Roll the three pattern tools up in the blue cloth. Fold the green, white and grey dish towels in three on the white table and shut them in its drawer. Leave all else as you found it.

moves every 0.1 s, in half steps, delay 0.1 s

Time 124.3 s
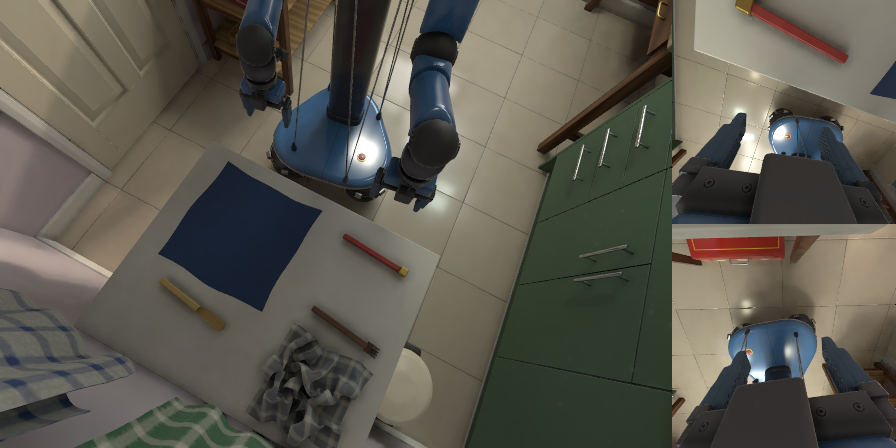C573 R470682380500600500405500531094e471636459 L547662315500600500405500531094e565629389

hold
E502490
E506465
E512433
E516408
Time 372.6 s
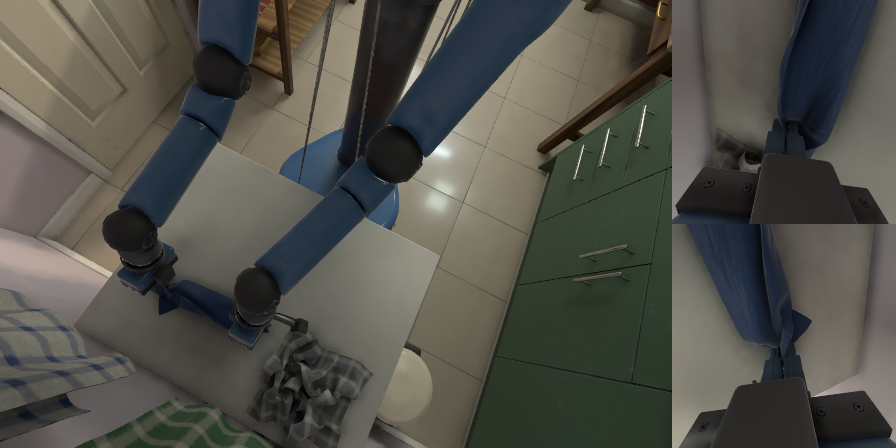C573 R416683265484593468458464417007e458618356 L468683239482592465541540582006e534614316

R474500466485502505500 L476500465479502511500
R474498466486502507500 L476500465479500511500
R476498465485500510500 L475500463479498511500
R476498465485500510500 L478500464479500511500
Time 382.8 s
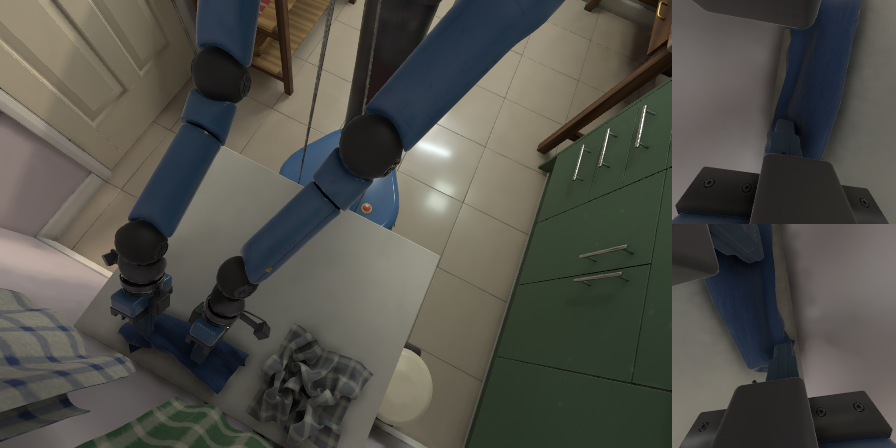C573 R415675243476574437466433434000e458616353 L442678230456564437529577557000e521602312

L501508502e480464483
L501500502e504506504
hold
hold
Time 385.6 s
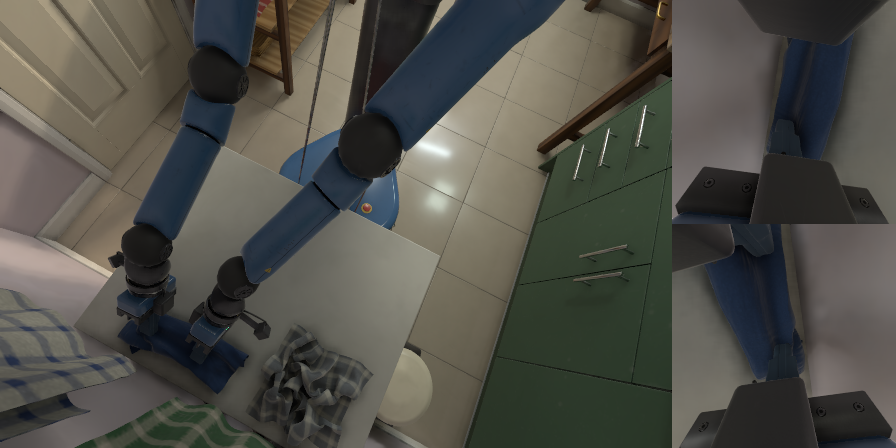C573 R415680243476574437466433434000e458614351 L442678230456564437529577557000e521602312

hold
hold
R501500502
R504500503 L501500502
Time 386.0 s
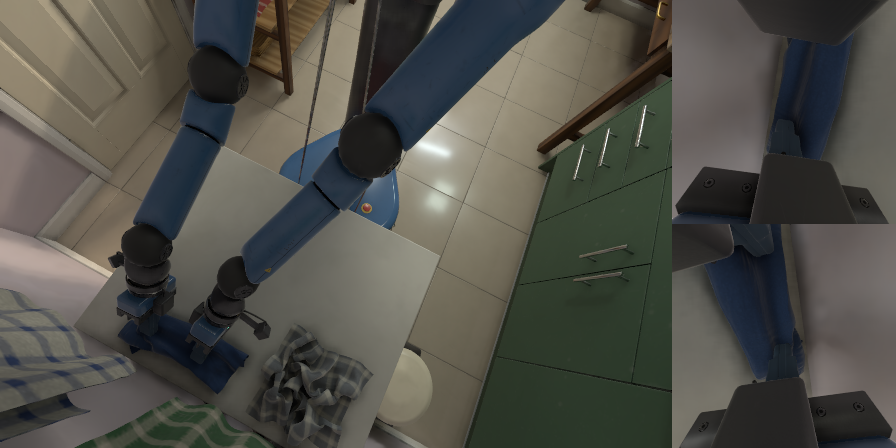C573 R415680243476574437466433434000e458614351 L442678230456564437529577557000e521602312

R505500506 L503500505
R505500509 L503502510
R505500511 L504502512
R506500512 L506502512501500497500
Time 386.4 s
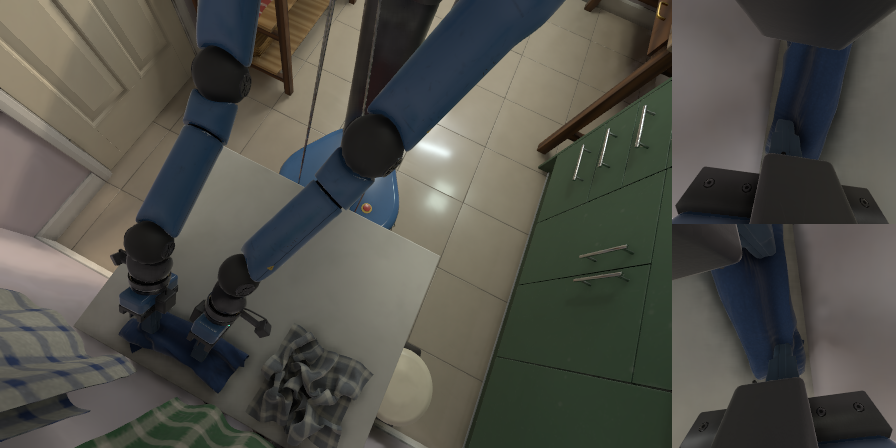C573 R416680245476574437466433434000e458616353 L442678231456564437529577557000e523605313

R506502513502500499500 L506502513504500498500
R506502513 L505500511504500498500
R506500512 L505498511
R506500513502498499500 L506500513502500499500
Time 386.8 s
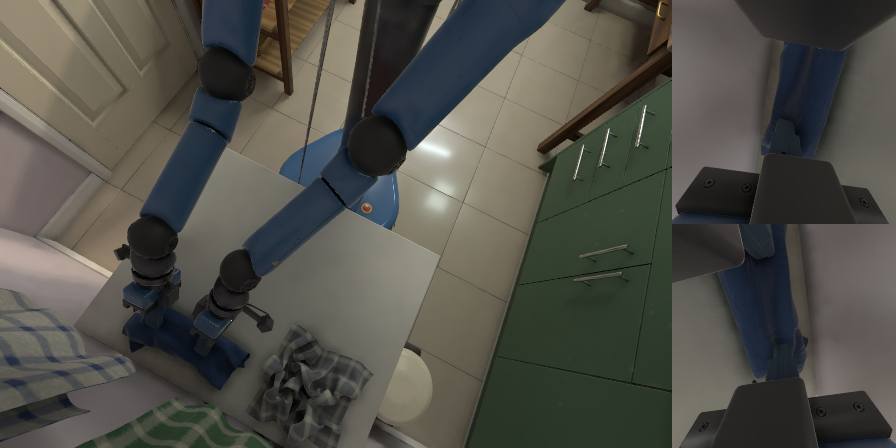C573 R417680247476575438466434434000e460618356 L444679234457566438530575559000e526609317

R506502512 L506500512
R505502511502500499500 L505500511502500499500
R506502512 L505498511504500498500
R506502512 L506500512
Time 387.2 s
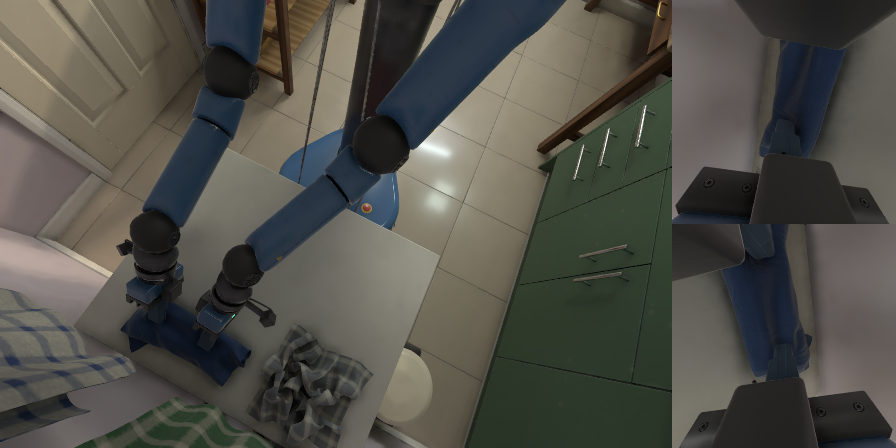C573 R418680250477575438466434433000e461620359 L445679236457567439531574560000e529613319

R506502512502500499500 L506500512502500499500
R506502512 L505500511502500499500
R506500512503500501500 L505500511502500499500
R505500509 L505500509502500499500
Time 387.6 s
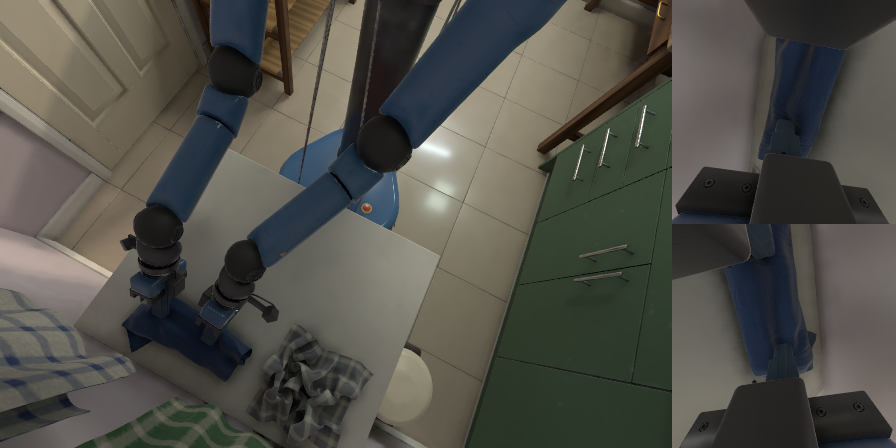C573 R420680252477576439465435432000e462622361 L446679239458568440531573561000e531615322

R503502505 L504500507502500499500
R502502504
hold
hold
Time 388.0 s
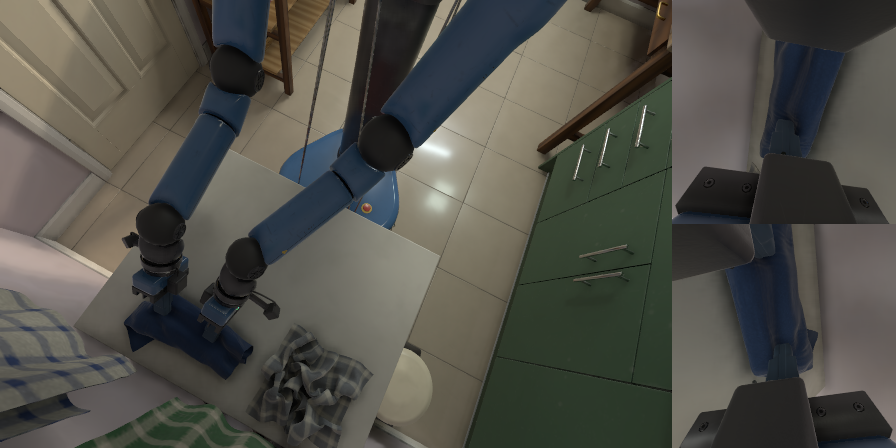C573 R420680254477576439466435432000e463623363 L447678240458569441531572562000e532617323

hold
R502488504502500499500 L504490503502500499500
R505474509 L508478507504498498500
R507460519499500498500 L518466513504498496500
R514456531 L528462524506498495500
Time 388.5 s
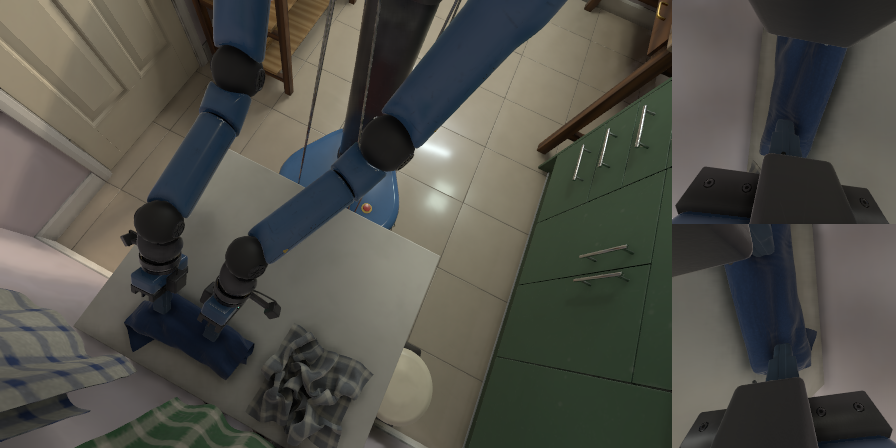C573 R421677255477577440465436431000e463624364 L448676241459570441532571563000e533618324

R517470547 L536474536506498495500
R521486554 L542488544504498496500
R520496557 L546496546504498496500
R519496555 L542496544504500496500
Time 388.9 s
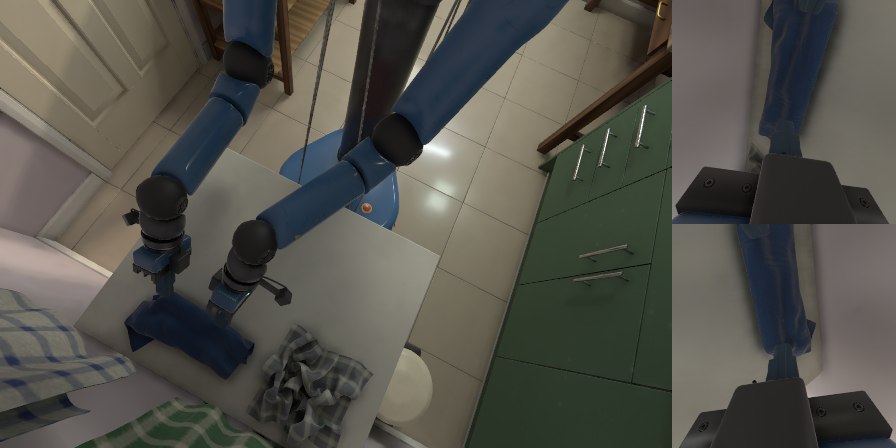C573 R424671264478577440465436432000e467629374 L456671248463574444534567566000e541624330

R516496546 L533498535504500498500
R512498532 L526498525504498498500
R505500515 L513500513
hold
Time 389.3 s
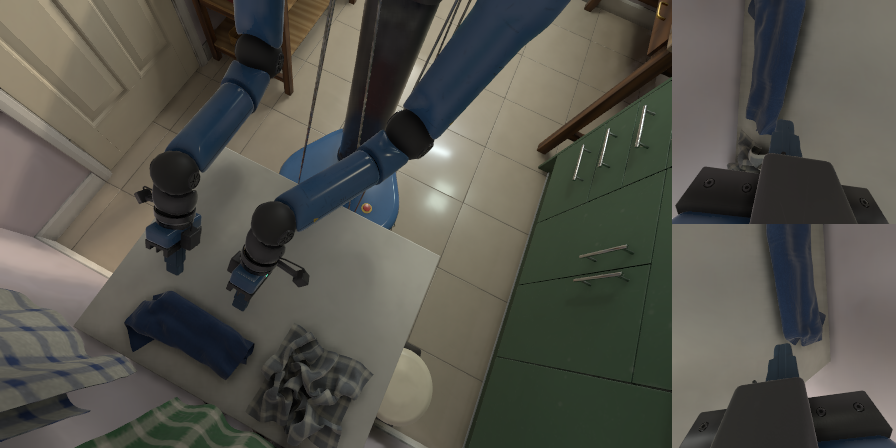C573 R428670274478577440465436432000e471633384 L463670256465576446535564568000e548629336

hold
hold
R502512495507500496500 L496510496505500497500
R503526487516500492500 L490524494511502495500
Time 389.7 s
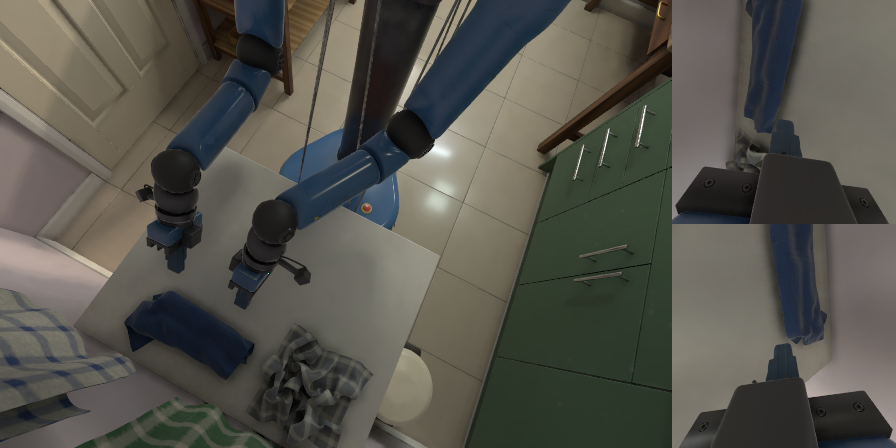C573 R428670275478577440465436432000e471633384 L464670257465577446535564569000e548629336

R504540478523500488500 L482540491517502494500
R504552473529500487500 L478550487521502492500
R502544472524500490500 L478544482517502494500
R495528473512500494500 L479530481512500496500
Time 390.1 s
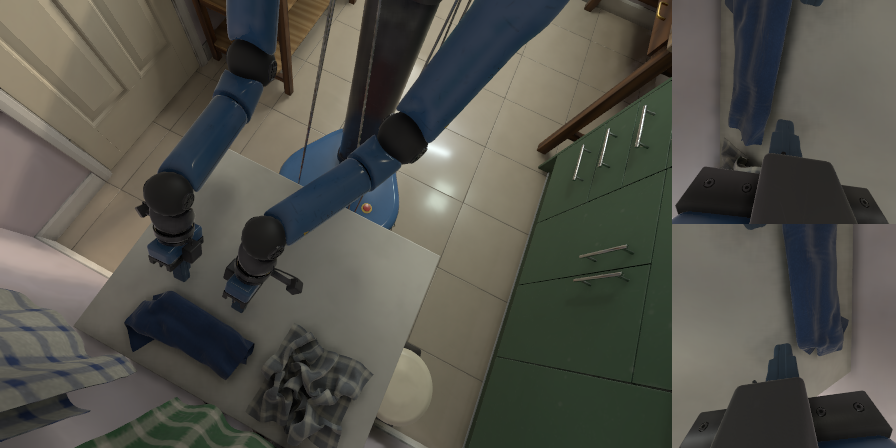C573 R429679270484587454461451422000e467628372 L460678255468584456538554575000e541624330

R492514475 L483512479502500499500
R489502479496500502500 L487500478495500503500
R488496477491500505500 L488498477491500505500
R487498475491500505500 L487498475491500505500
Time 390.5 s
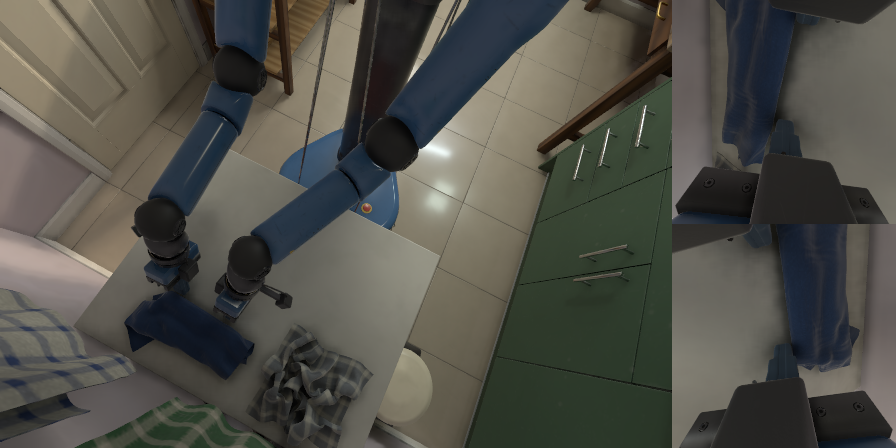C573 R427683264486590458460456420000e464624364 L456683250469586459539551577000e535619324

R486500473491500505500 L486498473491500505500
R487500475491500505500 L487500475491500505500
R487500475493500504500 L487500475493500504500
R486498476493500504500 L487498475493500504500
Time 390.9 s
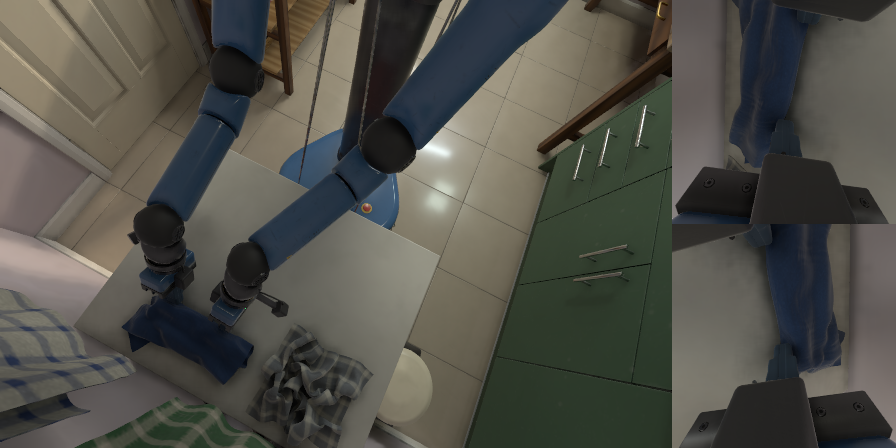C573 R424683259483586452461449423000e463622361 L453683244466582453537557573000e533617322

R488498481493500504500 L490498480493500504500
R494500487495500503500 L494500487
R496498493 L497500495498500501500
hold
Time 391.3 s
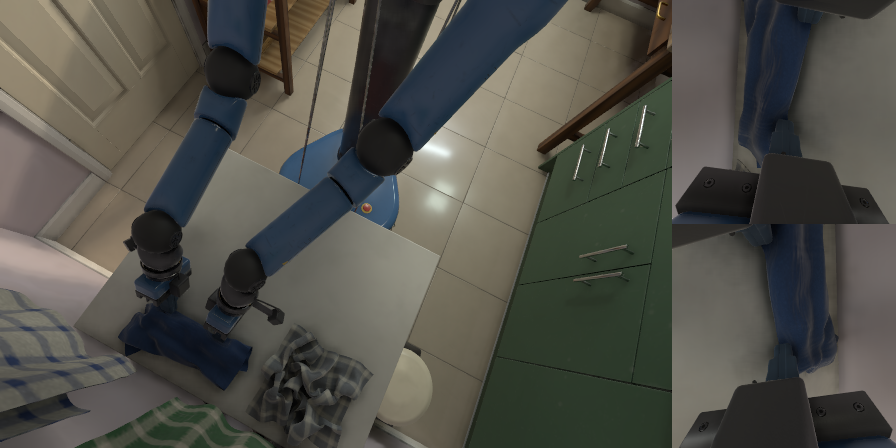C573 R422683254481583448462445426000e461620359 L451683240465579450536561571000e530614319

hold
R505488509499500498500 L506488508501502502500
R505476518497498495500 L514476515504504503500
R499466525494492492500 L524468517507506505500
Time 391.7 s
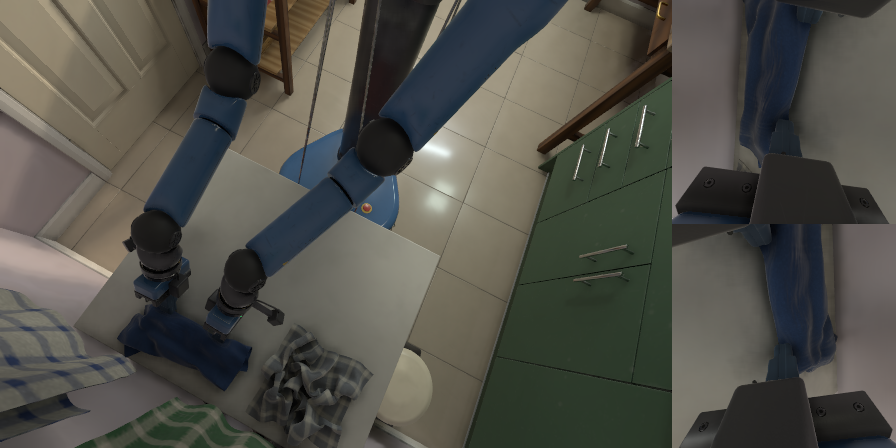C573 R422682255482583447462444426000e462621360 L451682240464578450536562570000e531615320

R494464528492488488500 L532462511509508509500
R478476518487486484500 L538472490511512512500
R460490505485484483500 L538486469512516519500
R451500496482482482500 L538494456511518521500
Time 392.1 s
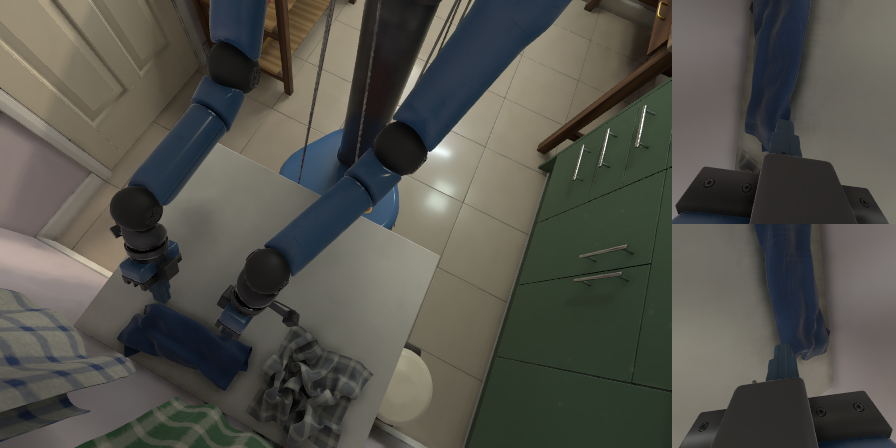C573 R420675260493580441463443427000e460624366 L458675241456579458537559572000e540621322

R447500493482482482500 L540498455510518520500
R447500497484482481500 L540494455510516520500
R450498498485482483500 L539492458510516520500
R460496500487486487500 L532492466509514518500
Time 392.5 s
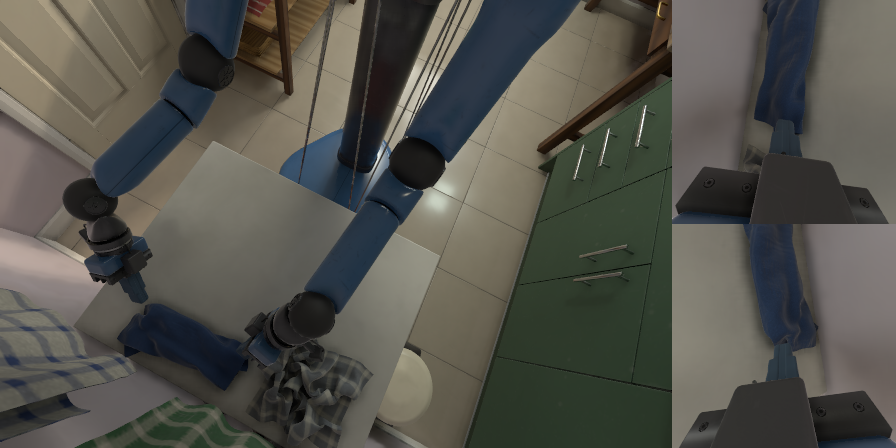C573 R410675259510573432465439429000e448618363 L466674233441574469537559572000e547620315

R472496498488490490500 L524494477506510513500
R486498498 L512496489
hold
L501500502500500500500
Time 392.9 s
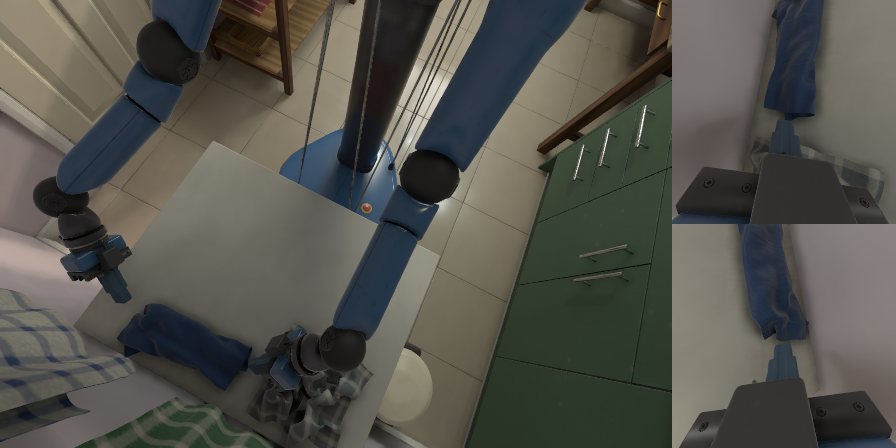C573 R402675259524564427465435432000e437610358 L472672226430568479537559572000e550616308

hold
L500498500
hold
hold
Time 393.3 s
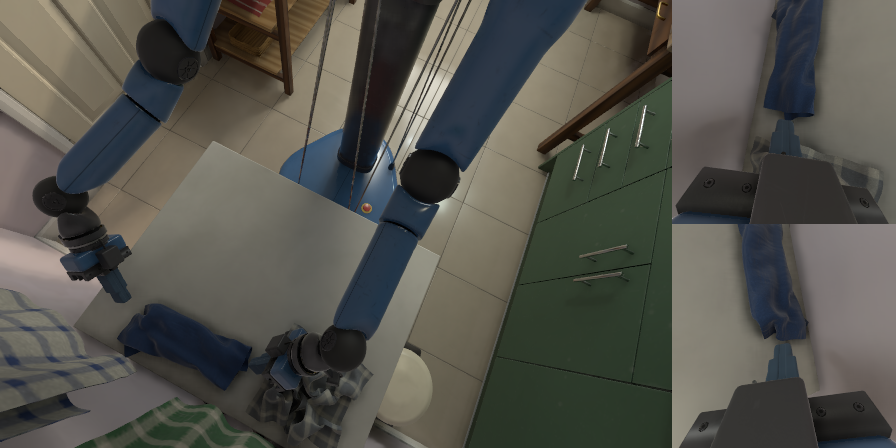C573 R402675259524564427465435432000e438610358 L472672226430568479537559572000e550616308

R501498502e502514504 Le501512502
Re506528508 Le502522504
Re505538511 Le502530504
R500498500e506540508 Le502534504
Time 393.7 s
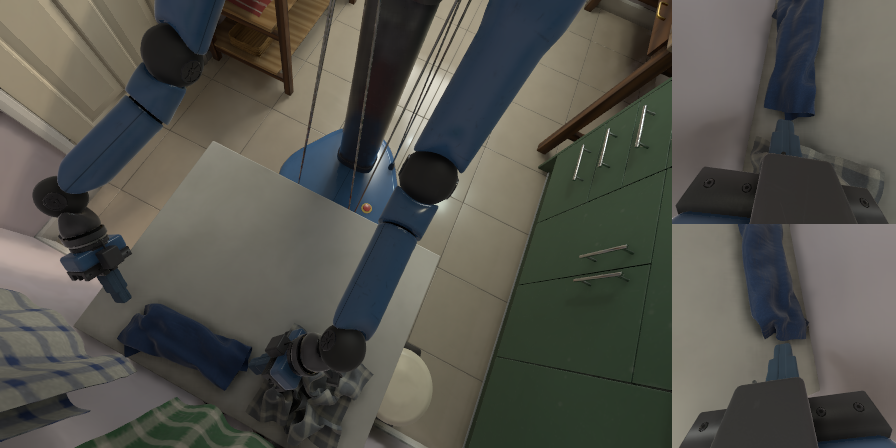C573 R402675259523564427465435432000e438613359 L472672226430568479537559572000e550619308

Re505542506 Le502538504
Re505544506 Le501540502
Re505546506 Le501540502
Re503544505 Le500540500
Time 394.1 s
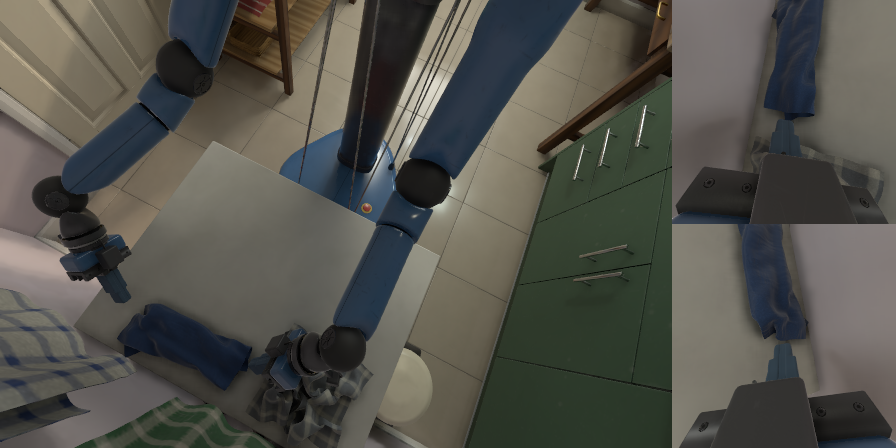C573 R402675259523564427466436432000e440622361 L472672226430568479537559572000e550627309

Re502542504 Le500538500
Re501540502 Le499538498
Re500538500 Le499536498
R500500500e500534500 Le498532496
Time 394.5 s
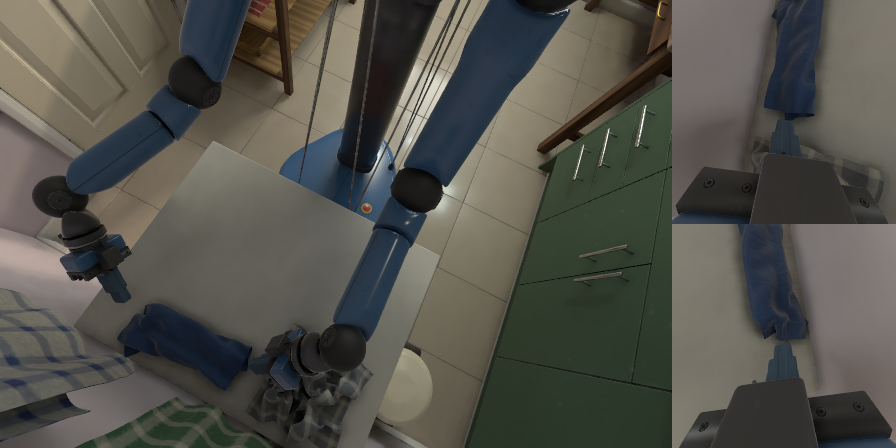C573 R402675259523564427465436432000e441632362 L472672226430569479537559572000e550635309

Re500526500 Le498524496
Re499520498 L500500500e499518498
Le499512498
hold
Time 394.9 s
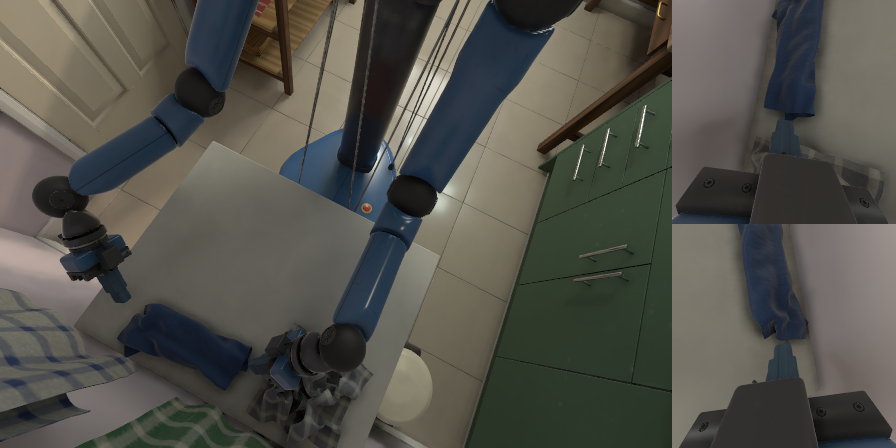C573 R402675259523564427465436432000e441638362 L472672226430568479537559572000e550641308

hold
R505498488502504504500 L484500499496496496500
R512496476504510512500 L464500496491490491500
R520494463507516519500 L444498495487484487500
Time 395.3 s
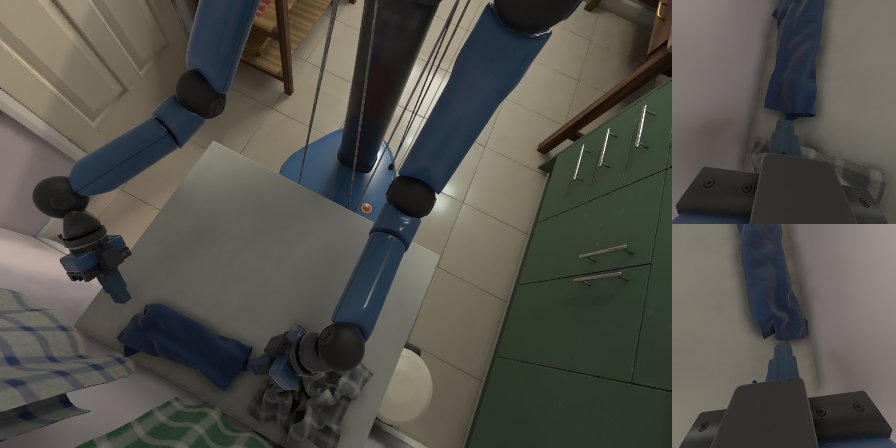C573 R402675258522565427465436432000e441639361 L471672226431569478537560571000e549642309

R524492454509522522500 L429498493482480482500
R526490449510524524500 L422496492481478480500
R526492449510522524500 L424498491481478480500
R526502444507522523500 L428508490482480482500
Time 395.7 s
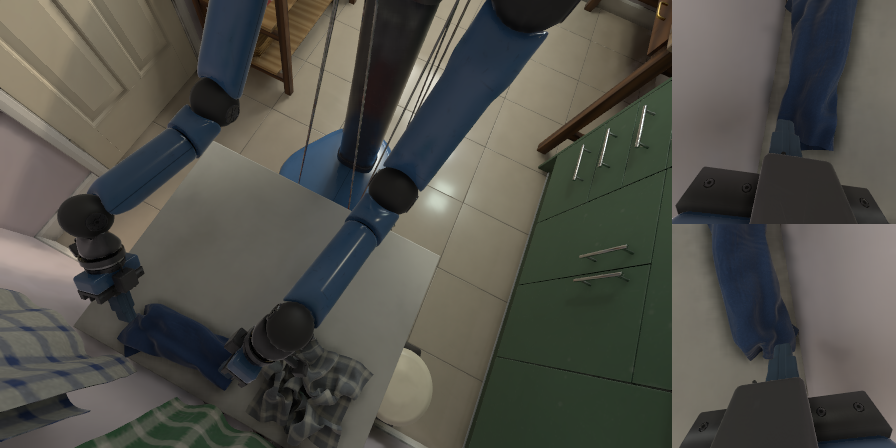C573 R407673248500572430466434433000e449640357 L456672224445573460535564569000e538637310

R524516445508520521500 L433520487485482483500
R520530456508514516500 L450534489491486487500
R513540473507510510500 L470542495497492490500
R508538489 L489536501500496496500
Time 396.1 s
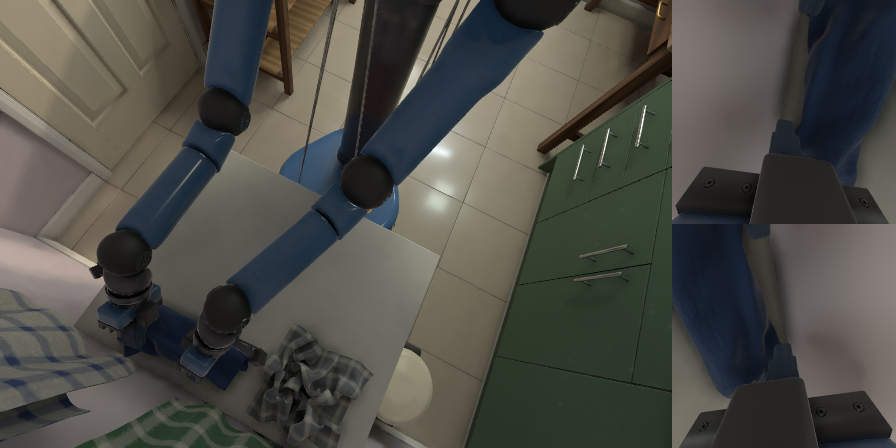C573 R412676237479574436466433433000e455635348 L442676221460574446534567566000e523625308

R504524498 L499524503
R502512504
L503502501502500499500
R501500502502500499500
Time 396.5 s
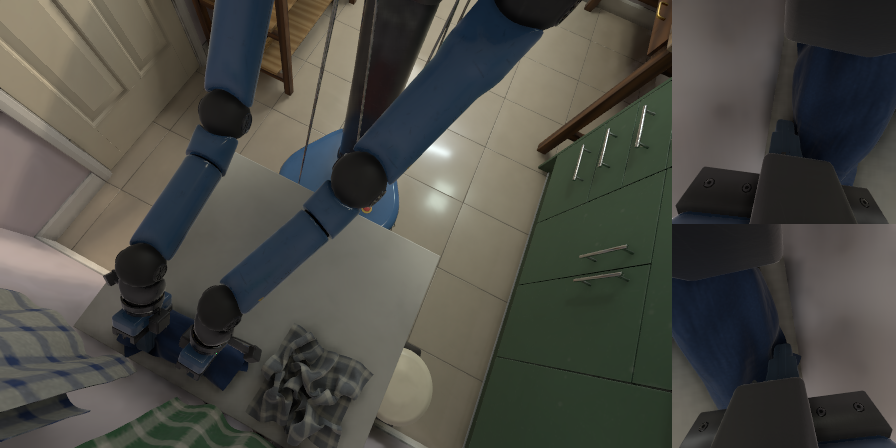C573 R413682235477575438466434433000e456634346 L440682222462575445534566567000e520620306

hold
hold
hold
hold
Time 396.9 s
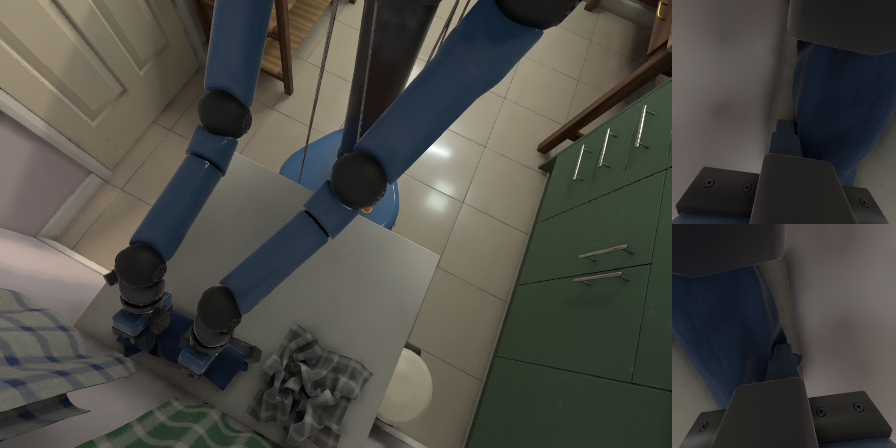C573 R413682235477576439466435433000e456634346 L440682222463575446534565567000e520620306

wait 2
R505500509504500498500 L505500509504500498500
R510500520509500495500 L510502520509500495500
R515500530514500493500 L515502530514500493500
R519500537518500491500 L520500539518500491500
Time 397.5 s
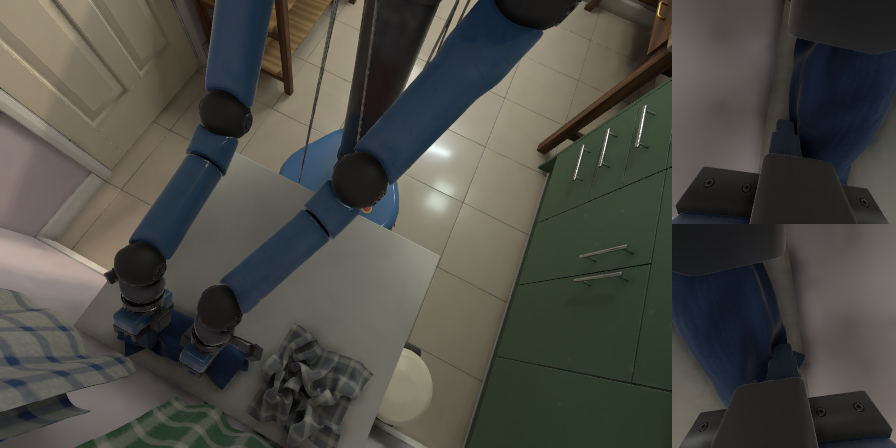C573 R414682237478578441465437430000e456634347 L441682223464578448535563570000e521622307

R521500541521500489500 L522502543521500489500
R522502543521500489500 L521502541521500489500
R522502543521500489500 L521502541521500489500
R522502543521500489500 L522504543521500489500
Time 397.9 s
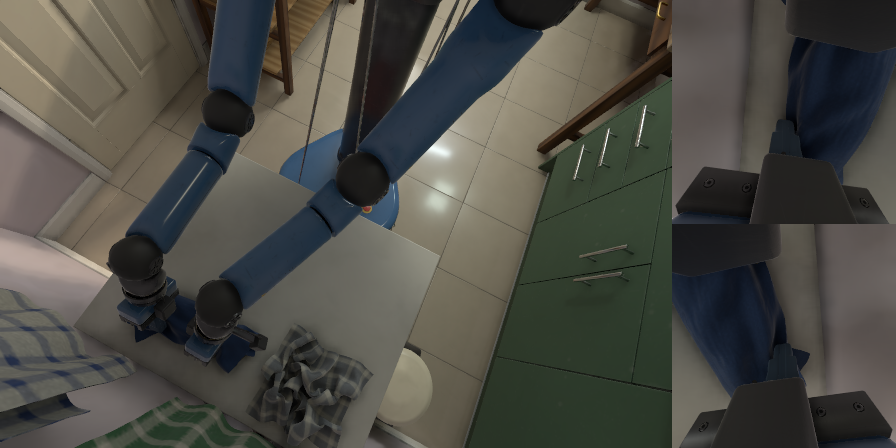C573 R419682246484587453460451422000e457636348 L446683232470587461539549578000e522625309

R522502543521500489500 L522502543521500489500
R522502543523500488500 L522502543521500489500
R521502541523500488500 L522502543523500488500
R521502541521500489500 L522502543523500488500
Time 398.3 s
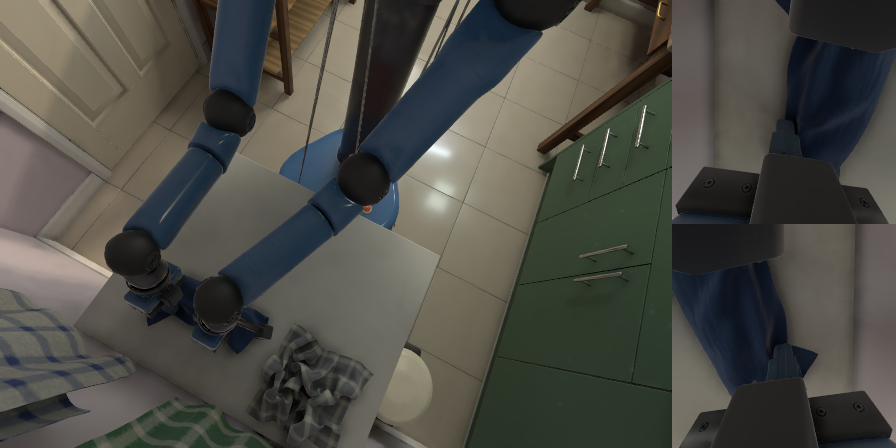C573 R424683256492595468457468416000e457636348 L451683242478594475543532585000e523627310

R522502543521500489500 L521500541521500489500
R522502543521500489500 L521500541521500489500
R517500534518500491500 L517500534518500491500
R512498523512500494500 L513500525512500494500
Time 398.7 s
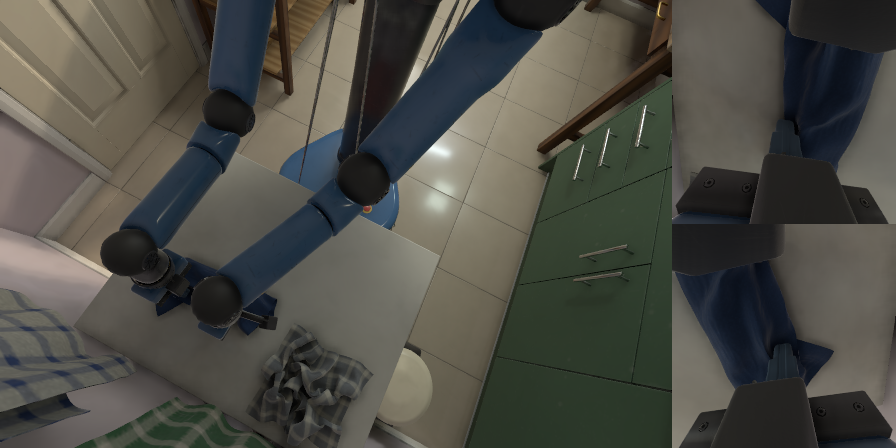C573 R428684265500599484455486412000e457636348 L455684251486599492545514588000e523626310

R506500512507500496500 L506500512
R502500504
hold
hold
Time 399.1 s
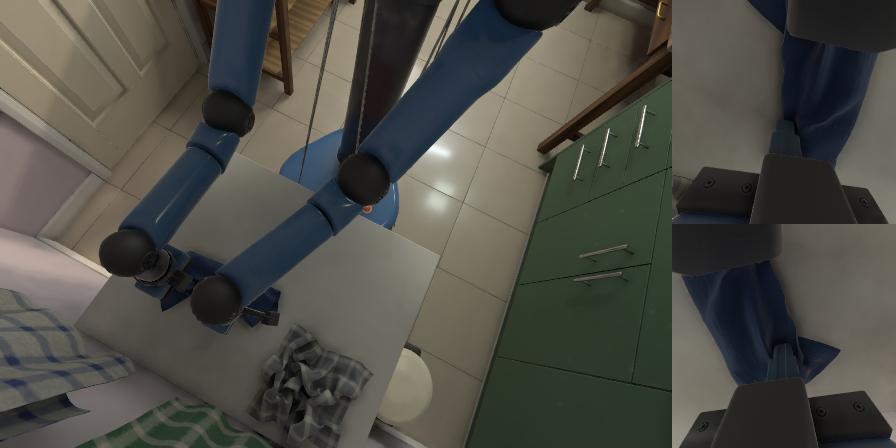C573 R430684268503599490455493411000e457636348 L457684254489599497545508589000e523626310

hold
R500488500502500499500 L500488500502500499500
R499474498504500498510 L500474500505500497510
R501466502504500498508 L499464503505500497509
R504464507504500498524 L502464508505502497525
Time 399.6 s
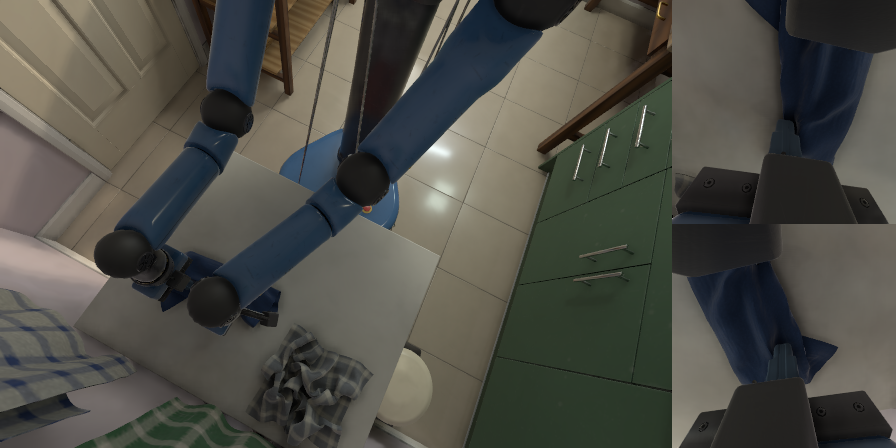C573 R430682268504600491455494411000e456634347 L457682254489599498545506589000e522625309

R506474512504500498500 L505476515
R509488518504500498540 L507486519504500498534
R511496521504500498530 L509494522
R510496520502500499533 L509496522502500499535
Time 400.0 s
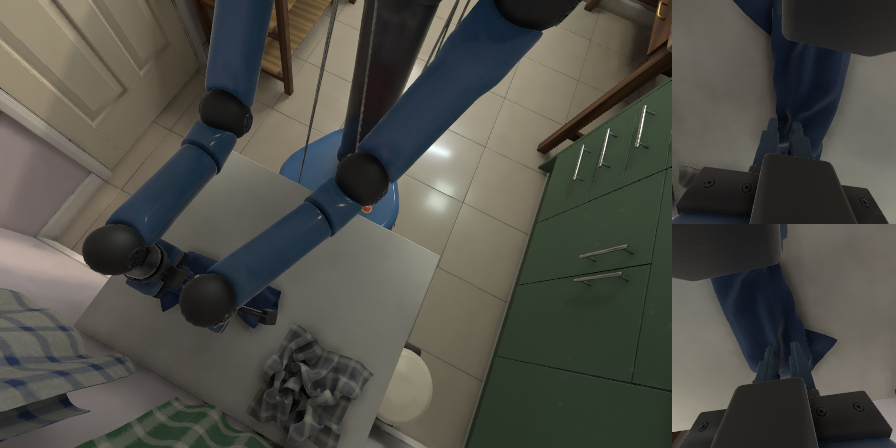C573 R431676271505600494455497411025e456635347 L458675257491600502546502589025e522625309

R510496520 L510496524
R511496521502498499521 L512496523501500497524
R510498520 L510498520
R509502518502500499506 L507502519502500499507
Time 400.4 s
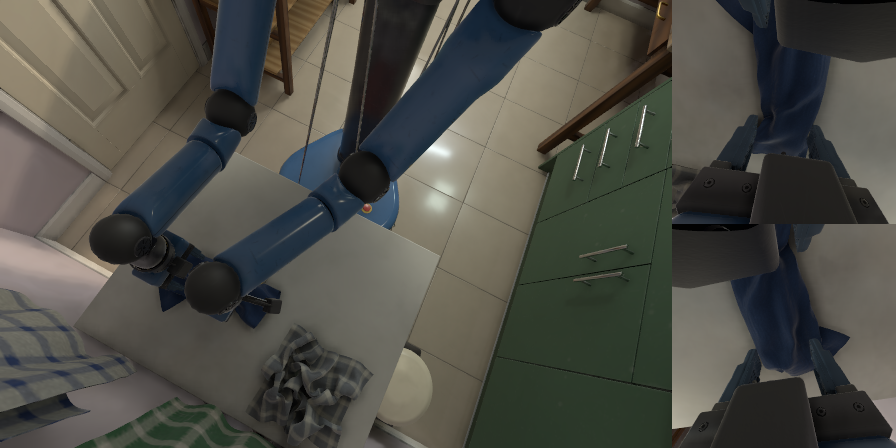C573 R433675275506600495455498411065e458638350 L460675262492600503546501589066e524629312

R507514514 L505514513
R505524509502500499500 L505524509502500499500
R502532504 L503532505
R500532500 L501532502
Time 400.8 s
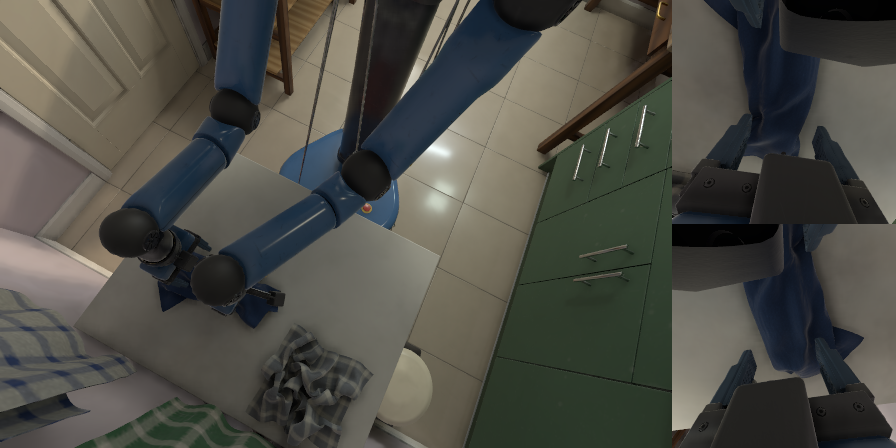C573 R435677278506600496455499411078e459640352 L461677265492600504546500589081e525632314

R500526500 L501528502
R501518502 L500518500
R501508502 L500508500
R500502500
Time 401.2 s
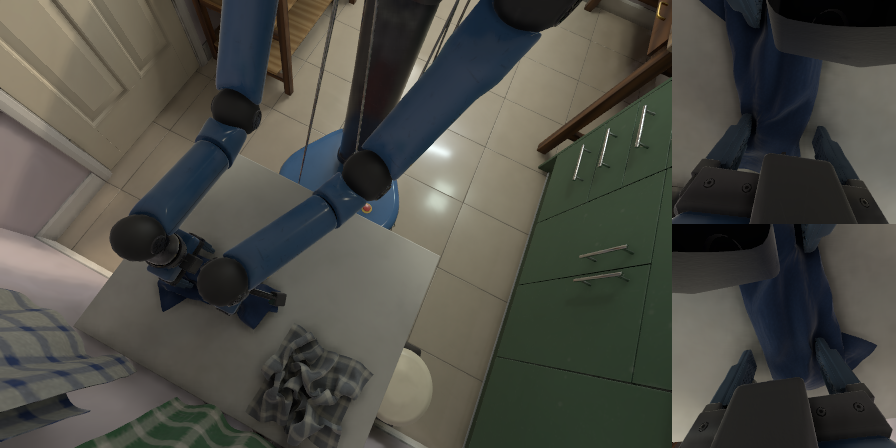C573 R435684278507600497455500411078e459641353 L461684266493600504546499589081e526633315

R500500500
hold
R500500500500500500497 L500500500500500500497
L499500498500500500496
R499500498
R498500496501500502496 L498500496
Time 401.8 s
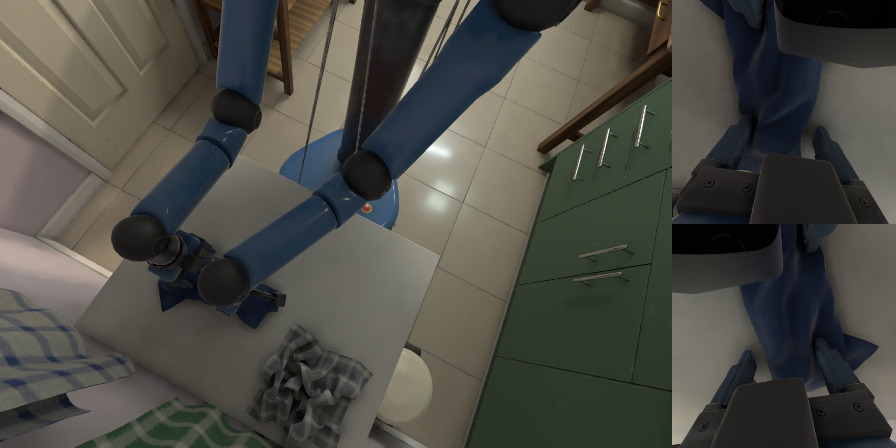C573 R435684278506600497455500411078e459641353 L461684265493600504546500589077e526633315

R498498496 L498500496500500500497
R498498496500500500497 L500500496
R498500496 L500500496500500500497
R498500496500502500497 L498500496
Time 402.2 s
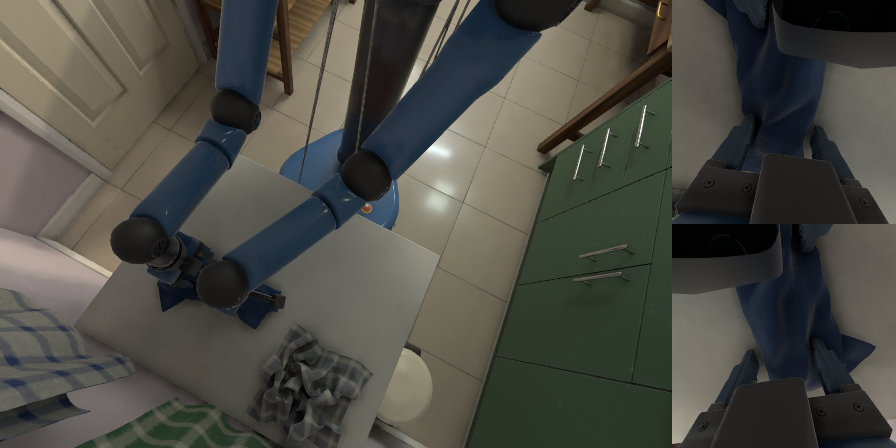C573 R434684277506600497455500411071e459640353 L461684264493600504546500589071e526632314

R498498496 L498500496500498500497
R498498496500500500497 L498500496
R498500496 L498500496501500502497
R498500496500500500497
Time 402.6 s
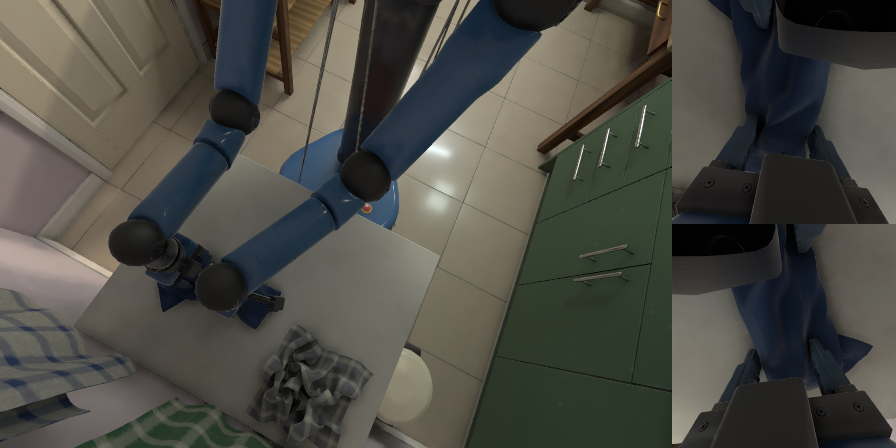C573 R434684277506600497454500411065e459640352 L460684264493600504545500589068e525631313

R498500496 L499500498498500501497
R499500498500500500497
L500500500500500500497
R500498500500500500497
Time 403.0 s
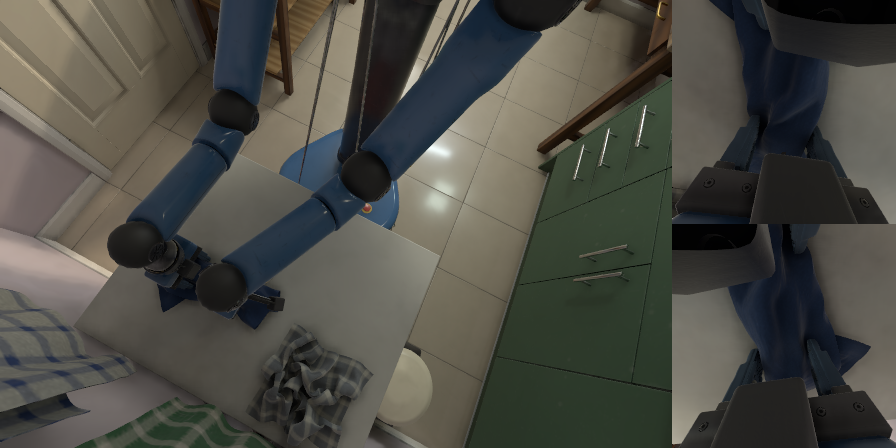C573 R434684276506600497454500411059e458639351 L460684263492600504545500589062e525631313

L500498500500500500497
R501500502500500500497
R501500502 L500500500500500500497
R500500500500500500497
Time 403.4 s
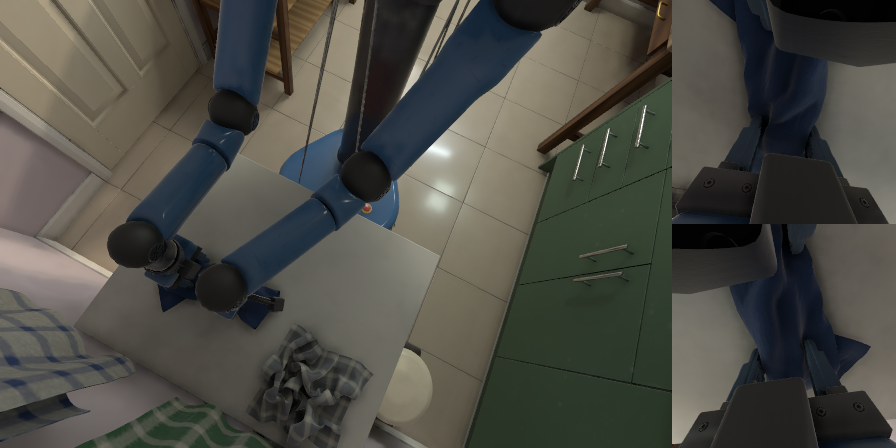C573 R434684276506600497454500411053e458639351 L460684263492600504545500589053e525631313

L500500500500500500497
R500498500500500500497
L500500500500500500497
R500500500500500500497
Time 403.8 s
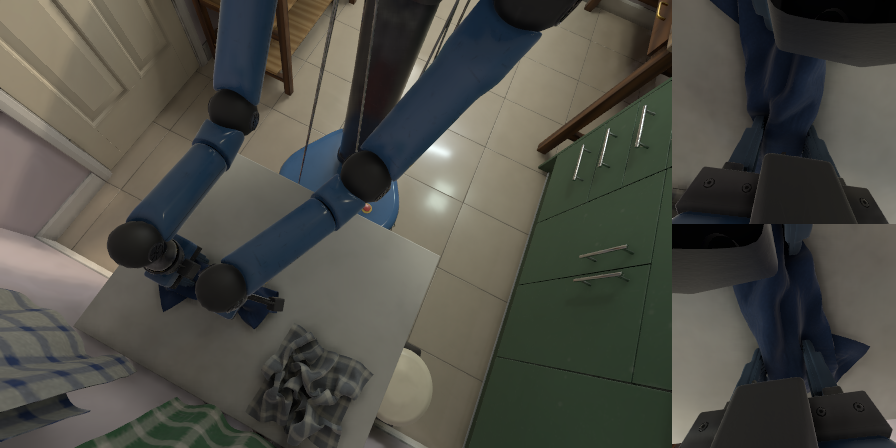C573 R434684276506600497454500411048e458639351 L460684263492600504545500589048e525631313

hold
hold
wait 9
R500494500498500501500 L500494500498500501500
R500488500495500503500 L500488500496500502500
